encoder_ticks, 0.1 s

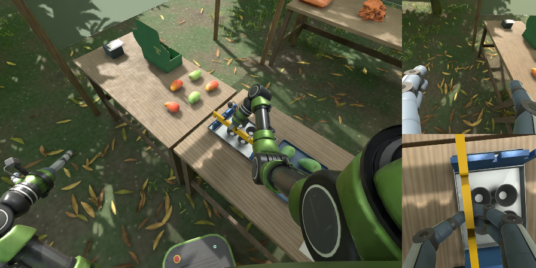R joints 21 27 66 35 -112 42, 613 -336 146, 24 7 -97, 49 -87 6, 6, tips 0 -12 144, 12 11 146, -12 11 146. L joints 41 -10 141 56 -91 69, 471 384 395, 77 28 -57, 34 -94 0, 126, tips 0 75 145, 12 -74 147, -12 -74 147. Torso joints 816. Base. Head -16 57. Camera 101 -19 959, 53 -15 -84, -27 -96 0
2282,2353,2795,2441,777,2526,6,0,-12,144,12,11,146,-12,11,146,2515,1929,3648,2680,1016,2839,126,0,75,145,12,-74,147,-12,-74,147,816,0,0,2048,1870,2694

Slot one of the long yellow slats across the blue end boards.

2279,2361,2749,2429,806,2510,0,0,11,133,12,-10,135,-12,-8,136,2515,1929,3648,2680,1016,2839,126,0,75,145,12,-74,147,-12,-74,147,816,0,0,2048,1870,2694
